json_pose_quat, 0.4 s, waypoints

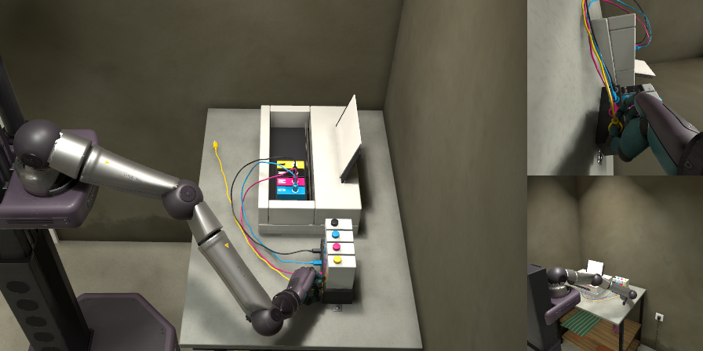R 721 -116 37, 73 22 -64, 2 94 34, 2, tips 19 35 106, 19 59 108, 6 45 63, -10 43 56, -22 42 51. Base. Camera 562 -1031 1448, 1 69 -73, 100 -1 0
{"arm": {"position": [0.721, -0.116, 0.037], "rotation": [0.392, 0.078, 0.903, 0.155], "gripper": 0.002, "thumb": [0.019, 0.035, 0.106], "index": [0.019, 0.059, 0.108], "middle": [0.006, 0.045, 0.063], "ring": [-0.010, 0.043, 0.056], "little": [-0.022, 0.042, 0.051]}, "base": [0.000, 0.000, 0.000]}

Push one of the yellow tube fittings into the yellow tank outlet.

{"arm": {"position": [0.730, -0.115, 0.035], "rotation": [0.393, 0.080, 0.903, 0.154], "gripper": 0.000, "thumb": [0.020, 0.059, 0.090], "index": [0.023, 0.036, 0.092], "middle": [0.006, 0.045, 0.064], "little": [-0.021, 0.042, 0.052]}}
